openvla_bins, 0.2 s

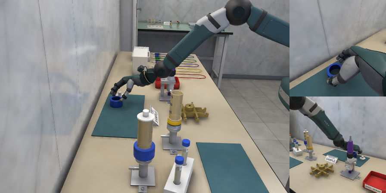R -122 -3 1123, -63 78 -6, -53 -37 76, 69, tips 15 4 125, 21 89 126, 4 88 125. Base. Camera 514, 4 -91 -41

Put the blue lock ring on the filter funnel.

126 138 132 128 127 127 166 128 130 128 128 126 128 128 125 128 128 128 128
